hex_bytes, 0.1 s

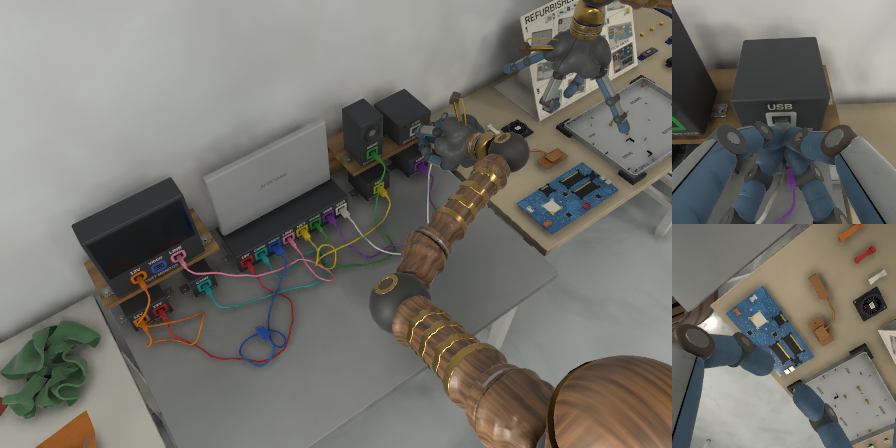R 455 886 992, 0 100 0, 72 1 69, 32, tips 0 -25 163, 143 0 160, 0 26 163, -146 0 157. L 174 1019 1035, -49 51 71, 42 -58 70, 7, tips 0 13 180, 13 0 179, 1 -13 180, -12 2 179. Base. Camera 1184, -4 80 60, 100 5 0

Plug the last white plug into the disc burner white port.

800800800800800800D6B80080080080080080080080080080080080080680A816800800800FFF8008008008008008007F680D7F38037F27FF800800800
